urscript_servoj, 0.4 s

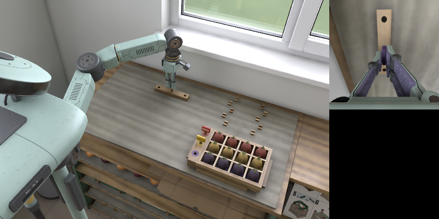R joints -22 105 86 71 77 99 40, 813 -154 76, 0 0 -100, -100 1 0, 7. Torso joints 561. Base. Camera -210 -618 1014, 64 31 -70, 44 -90 0
servoj([-0.3812, 1.8412, 1.4978, 1.2330, 1.3404, 1.7293, 0.6979])
rq_move(240)
set_torso([0.561])
set_base([0.000, 0.000, 0.0000])

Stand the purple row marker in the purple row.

servoj([-0.3736, 1.8608, 1.4867, 1.2110, 1.3287, 1.7505, 0.7065])
rq_move(255)
